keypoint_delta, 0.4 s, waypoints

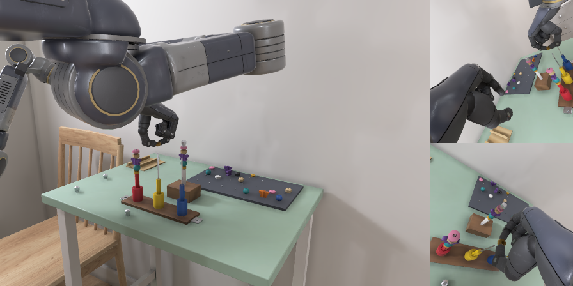R -137 219 762, 1 100 2, 70 -2 71, 2, tips 18 34 106, 18 57 108, 6 45 62, -10 42 56, -22 41 51. L -341 149 901, 44 90 4, -90 44 -8, 14, tips 15 -27 125, 15 -68 126, 6 -44 74, -10 -40 66, -22 -39 60. Base. Camera 391, 1 26 97, 100 -2 0

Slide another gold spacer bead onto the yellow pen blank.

R501536501502500502496501496t500504497i501493497m500500500r500499501l501500500 L500500500504498500496502499t500500500i500500500m500501500r500500500l500500500
